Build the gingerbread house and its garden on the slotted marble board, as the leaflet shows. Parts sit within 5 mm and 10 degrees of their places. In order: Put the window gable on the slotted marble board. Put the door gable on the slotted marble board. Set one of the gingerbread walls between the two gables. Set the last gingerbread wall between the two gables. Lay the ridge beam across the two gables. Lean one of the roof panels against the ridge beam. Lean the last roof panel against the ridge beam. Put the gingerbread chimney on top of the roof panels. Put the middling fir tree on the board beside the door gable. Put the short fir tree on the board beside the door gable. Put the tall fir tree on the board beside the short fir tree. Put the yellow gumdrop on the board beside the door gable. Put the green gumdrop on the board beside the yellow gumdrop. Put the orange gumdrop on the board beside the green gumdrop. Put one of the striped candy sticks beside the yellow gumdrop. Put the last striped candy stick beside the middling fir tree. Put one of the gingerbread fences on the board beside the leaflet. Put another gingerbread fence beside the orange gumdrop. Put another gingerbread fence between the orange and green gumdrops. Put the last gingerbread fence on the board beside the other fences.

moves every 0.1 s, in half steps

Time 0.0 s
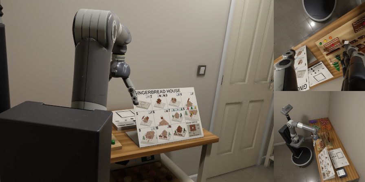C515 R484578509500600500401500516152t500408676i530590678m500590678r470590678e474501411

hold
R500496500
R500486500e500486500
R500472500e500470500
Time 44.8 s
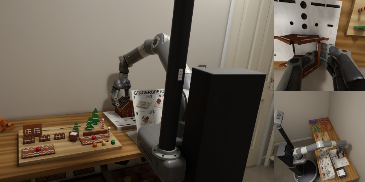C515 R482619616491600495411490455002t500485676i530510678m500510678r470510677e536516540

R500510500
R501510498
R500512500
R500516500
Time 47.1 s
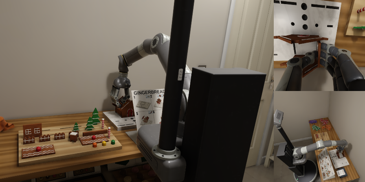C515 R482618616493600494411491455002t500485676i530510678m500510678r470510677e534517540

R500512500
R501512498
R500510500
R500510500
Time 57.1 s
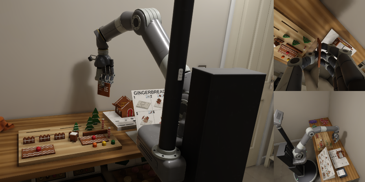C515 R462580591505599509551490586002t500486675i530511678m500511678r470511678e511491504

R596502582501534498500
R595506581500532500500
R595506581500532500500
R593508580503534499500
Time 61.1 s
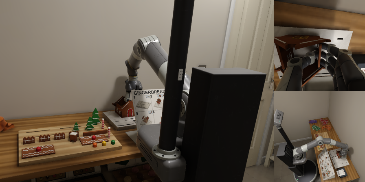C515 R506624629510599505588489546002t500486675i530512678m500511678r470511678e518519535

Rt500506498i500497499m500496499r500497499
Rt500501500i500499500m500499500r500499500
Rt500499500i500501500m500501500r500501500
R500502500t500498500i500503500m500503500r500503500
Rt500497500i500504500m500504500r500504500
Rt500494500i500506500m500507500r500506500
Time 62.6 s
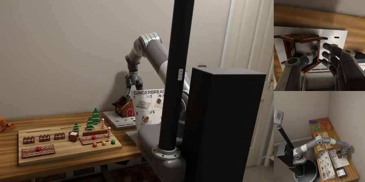C515 R506614628510599505588489546017t500479676i530519678m500519679r470519678e518515533

R497432492
R491444481t500495500i500504500m500505500r500505500
R483454466
R473464448498488499500
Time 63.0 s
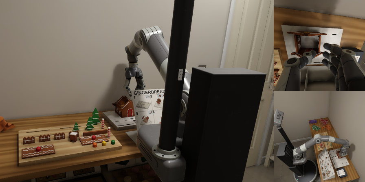C515 R504601624510599505588489546023t500476676i530522678m500522679r470522678e518507527

R466476431497468501500r500501500
R460486415497454501500
R455492402497450501500
R448500392497450501500
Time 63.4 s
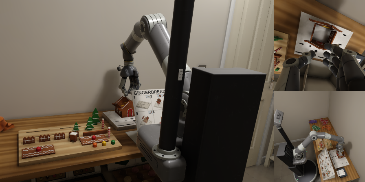C515 R496597606507600507570490571026t500474676i530523679m500524679r470523678e519493513

R446508389497452501500
R447514390497454501500
R449516391497454501500
R448522392497454501500
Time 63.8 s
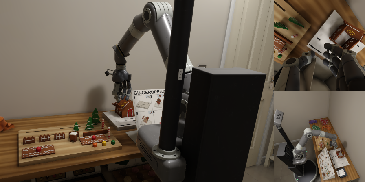C515 R484600581504600508539491592026t500474676i530523679m500524679r470523678e522483499

R447526392497456501500
R447532392496456500500
R449536395496456500500
R450538398496458500500
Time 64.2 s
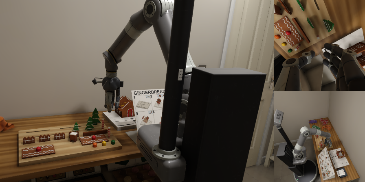C515 R472607558501600507505493600026t500474676i530523679m500524679r470523678e522479491

R450542398497458501500
R452542399497456501500
R454542404497454501500
R460540415497458501500
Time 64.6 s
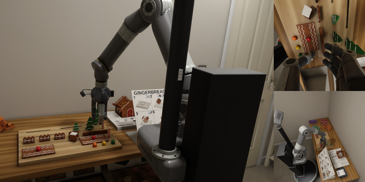C515 R461616535499600506471494596026t500474676i530523679m500524679r470523678e518479487

R468536432497470501500
R478532452498482499500
R485530471
R492524483
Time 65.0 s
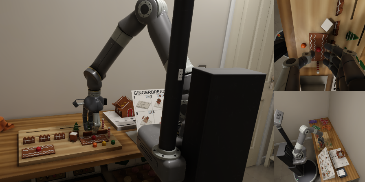C515 R455624524499600504457495590026t500474676i530523678m500524679r470523678e513482487

R497510492499500502500
R501500498
hold
hold
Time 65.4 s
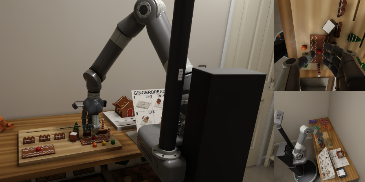C515 R455625523498600504457495590026t500474676i530523678m500524679r470523678e513482487

R500516500
R500530500
R499532502
R500524500
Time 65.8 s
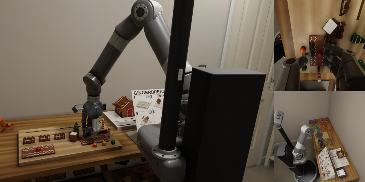C515 R455630523498600504457496590026t500474676i530523678m500524679r470523678e510484489

R503512497
R507502494
R510498493
R510500492
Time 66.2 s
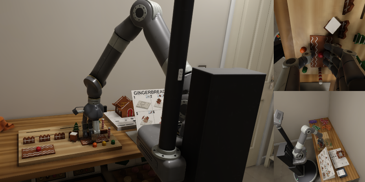C515 R456632522498600504457495590027t500474676i530523678m500524679r470523678e510484489

R508500493
R508500493
R507500494
R503496499m500499499
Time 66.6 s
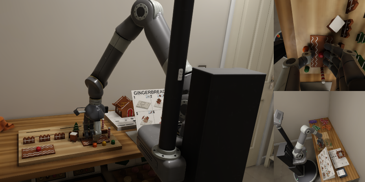C515 R458632520498600504457495590027t500474676i530523678m500524679r470523678e510484488

R499482502
R500470504t500504500i500497500m500496500r500497500
R500468515t500504499i500497499m500498500r500498500
R496474531502500501500t500503500m500498500r500497500
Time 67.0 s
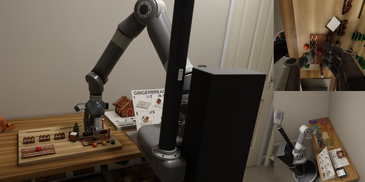C515 R458627522498600504457495590022t500476676i530521678m500521678r470522678e514482487

R495484553505500503500t500504498i500497499m500498499
R497494569507500503500t500501500i500501500m500499500r500501500
R496500571507500503500i500500501r500499500
R496504562505500503500t500499501
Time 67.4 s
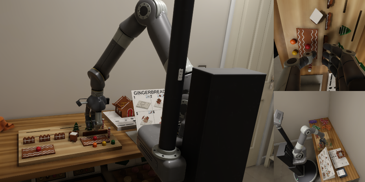C515 R456624536495600509457490590019t500478675i530520678m500520678r470521678e514483490

R498510539504500502500r500499500
R498514519
hold
hold
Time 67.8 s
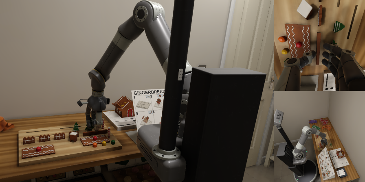C515 R456627541495599510457489589019t500478676i530520679m500520678r470520678e512485494

R500500500
hold
hold
hold
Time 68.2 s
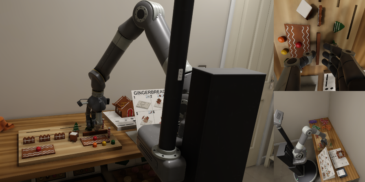C515 R456627541495599510457489589019t500478676i530520679m500520678r470520678e512485494

R501516498
R500530500
R500532500
R500526500
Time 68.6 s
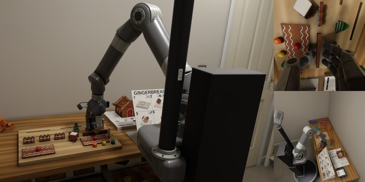C515 R456632541495599510457489589019t500478676i530520679m500520678r470520678e510487495

R502514501
hold
hold
Rt500504500i500495500m500496500r500496500
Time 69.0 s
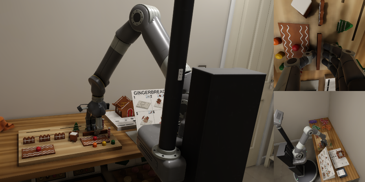C515 R456634541495599510457489589019t500478676i530520679m500520678r470520678e509488496

Rt500505500i500494500m500495500r500495500
Rt500505500i500494499m500495500r500495500
Rt500505500i500494499m500495500r500495500
Rt500501500i500499500m500495500r500495500
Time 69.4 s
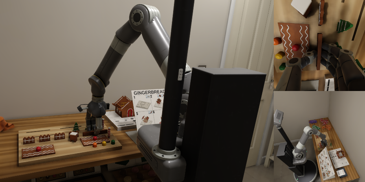C515 R456634541495599510457489589010t500482676i530514678m500515678r470515678e509488496

Rm500495500r500499500
Rt500505498i500497499m500499499r500498499
Rt500510496i500495498m500497498r500497498
Rt500514494i500493497m500495497r500495497
Rt500513495r500495498
hold
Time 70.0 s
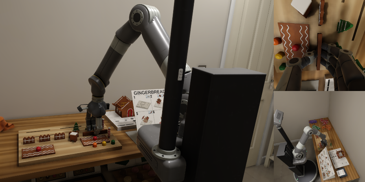C515 R456634541495599510457489589007t500483676i530513678m500513678r470514678e509488496

hold
R500484500r500494498
R500470500
R501464498
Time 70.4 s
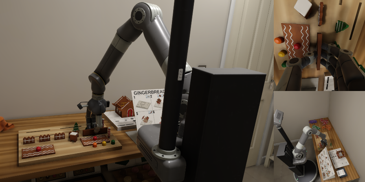C515 R456630541495599510457488589007t500483676i530513678m500514678r470514678e510487495

R500462500
R501456503
R502450505
R509450518500496500500
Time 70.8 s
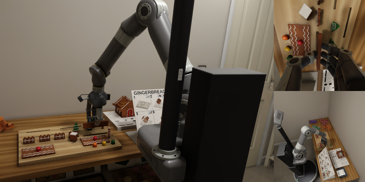C515 R456620542494599510456488589007t500483676i530513678m500514678r470514678e515482492

R515454534500490500500
R524456553498472499500
R531458565499454497500
R540454580500448500500
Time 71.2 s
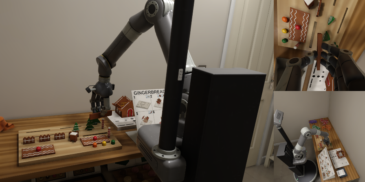C515 R462610554493599509435489575007t500483676i530513678m500514678r470514678e523480494

R543452593500446500500
R547454599498444499500
R549460600498442499500
R547466599500444500500
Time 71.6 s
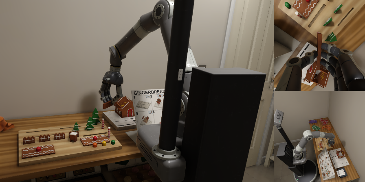C515 R473600576490599504409489541007t500483676i530513678m500514678r470514678e532482504

R547470599501444498500
R547478599501444498500
R544486600500444500500
R547492599500444500500
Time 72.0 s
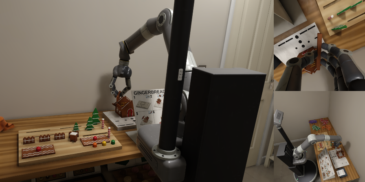C515 R483595598490599499401490499007t500483676i530513678m500514678r470514678e538489518

R546496596500444500500
R538500584500444500500
R532502570503448499500
R527504556503462499500
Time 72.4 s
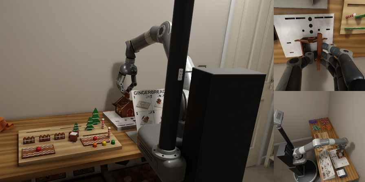C515 R491595616491599496409490460007t500483676i530513678m500514678r470514678e541502531

R521506545502476501500
R515514534
R510518520501498498500
R503512508
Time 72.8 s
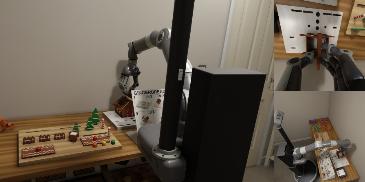C515 R495598622491599495412490453007t500483676i530513678m500514678r470514678e541510537

hold
hold
hold
hold
R502504501499500502500
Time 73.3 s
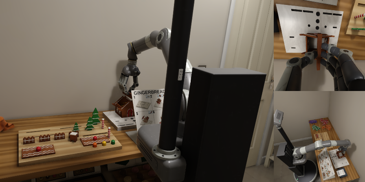C515 R494598622492600495412490454007t500483676i530513678m500514678r470514678e540510537

R502510501
R502512501499502502500
R498510499
R498510499
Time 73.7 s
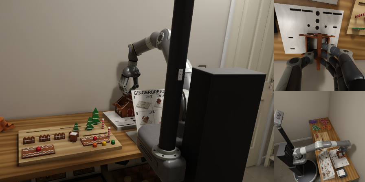C515 R495601622490599495412489454007t500483676i530513678m500514678r470514678e541511538

R500510500
R500510500
R500510500
R500510500
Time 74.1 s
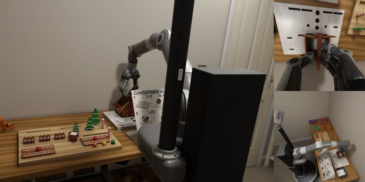C515 R495603622490599495412489454007t500483676i530513678m500514678r470514678e541512538

R502508501
hold
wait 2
R500500500t500506498i500497499m500497499r500497499
Rt500501500i500499500m500499500r500499500
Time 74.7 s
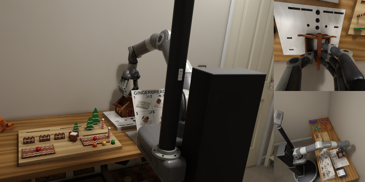C515 R495604622490599495412489454008t500483676i530514678m500514678r470514678e541512539

R500498500t500499500i500502500m500502500r500502500
R500496500t500497500i500503500m500503500r500503500
R498486499t500496500i500504500m500504500r500504500
R497472497
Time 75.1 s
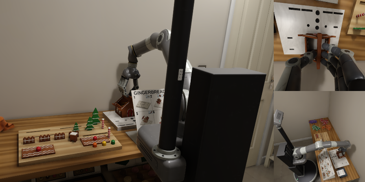C515 R494602622490599495412489454015t500479676i530517678m500517678r470517678e541511538

R497460488i500503500m500503500r500503500
R493454477
R485456460i500502500
R481462447m500501500
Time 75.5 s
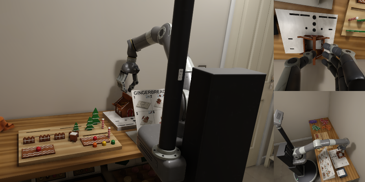C515 R492592615490599495412489454018t500478676i530520678m500519678r470519678e541504533

R479470442
R480480444
R485488456
R490492469
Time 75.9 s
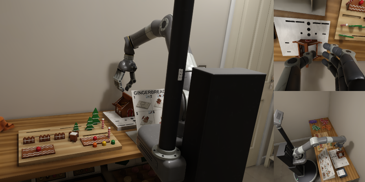C515 R488588604490599495412489454019t500478676i530520678m500520678r470520678e542495525

R496496485
hold
hold
hold
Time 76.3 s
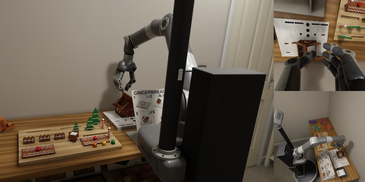C515 R488588603490599495412489454019t500478676i530520678m500520678r470520678e542494524

hold
Rt500496501i500505502m500504501r500506502
Rt500481505i500521505m500520505r500522505
Rt500459507i500570499m500544506r500570499
Rt500443501i500581488m500554501r500581488
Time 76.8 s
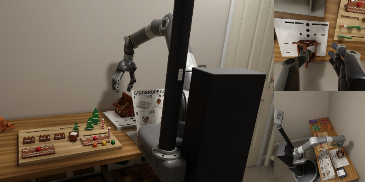C515 R488588603490599495412489454076t500452683i530566684m500551685r470566684e542494524

Rt500446495i500566480m500549495r500567480
Rt500466493i500533484
Rt500483494i500516490m500514496r500516489
Ri500512491r500512491
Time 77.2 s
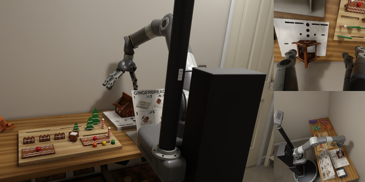C515 R488588603490599495412489454152t500411677i530615664m500589679r470616664e542494524

Rt500496498i500511491r500509493
R499492497t500506499m500492499r500507495
R499480497t500511499i500504497m500489499
R496478489500498500500t500510499m500490499
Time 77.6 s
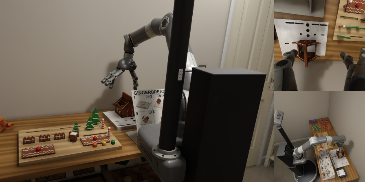C515 R488585603490599495412489454139t500417676i530625656m500580678r470625657e542493523

R492488474500496500500t500509499m500489499
R487500461500486500500t500508500m500488500
R482506454501470498500t500507500m500488500
R478514439503456499500t500507500m500488500
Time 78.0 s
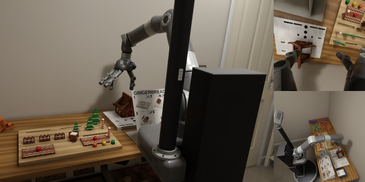C515 R484586594492599494421490440116t500426676i530625657m500566678r470625657e542490520

R470522418503448499500t500507500m500488500
R466528403501446498500t500507500m500488500
R463532399502444496500t500508499m500488500
R463540399503444497500t500509500m500488497
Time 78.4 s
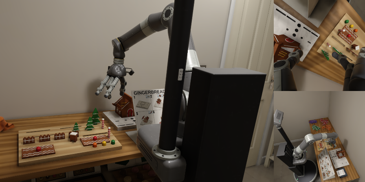C515 R477593573496600494453493412093t500435676i530625657m500551678r470625657e542484512

R464546397503444499500t500509500m500488492
R464552397500444500500t500510500m500487485
R463560399500446500500t500510500m500488486e488500497
R463566399503446499500t500510500m500489491e484504501
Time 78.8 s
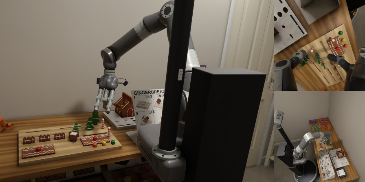C515 R469605550500600494494494400065t500445676i530625657m500533662r470625657e539483509

R464568402502446501500t500510495m500491496e476508504
R468568408502448501500t500512490e470512508
R471566416502448501500t500512485
R476558429502454501500t500513486m500498500
